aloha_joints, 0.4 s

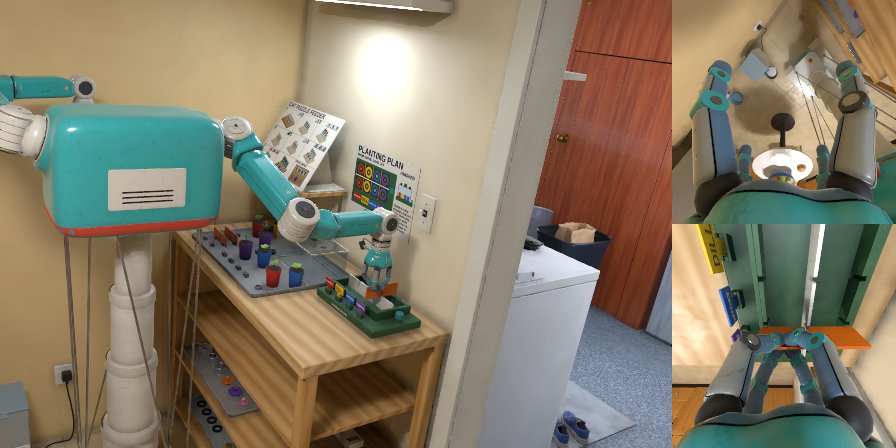R joints -55 19 72 81 56 -89 47, -254 -659 108, -2 0 -100, -69 -72 1, 2, tips 0 -8 122, 8 0 122, 0 8 122, -8 0 122. L joints 92 34 -71 97 -83 92 -8, 414 51 366, 0 0 -100, 0 -100 0, 126, tips 0 73 123, 73 0 123, 0 -73 123, -73 0 123. Torso joints 667. Base. Camera -1573 418 872, 78 -54 -32, -53 -84 12
[1.606, 0.595, -1.235, 1.698, -1.443, 1.612, -0.139, 1.00, 0.000, 0.073, 0.123, 0.073, 0.000, 0.123, 0.000, -0.073, 0.123, -0.073, 0.000, 0.123, -0.953, 0.330, 1.264, 1.410, 0.973, -1.546, 0.829, 0.02, 0.000, -0.008, 0.122, 0.008, 0.000, 0.122, 0.000, 0.008, 0.122, -0.008, 0.000, 0.122, 0.667, 0.000, 0.000, 0.000]

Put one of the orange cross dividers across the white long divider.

[1.606, 0.595, -1.235, 1.698, -1.443, 1.612, -0.140, 1.00, 0.000, 0.073, 0.123, 0.073, 0.000, 0.123, 0.000, -0.073, 0.123, -0.073, 0.000, 0.123, -0.938, 0.329, 1.253, 1.387, 0.962, -1.524, 0.819, 0.00, 0.002, 0.011, 0.108, -0.017, 0.000, 0.103, 0.004, -0.022, 0.097, 0.019, 0.000, 0.101, 0.667, 0.000, 0.000, 0.000]
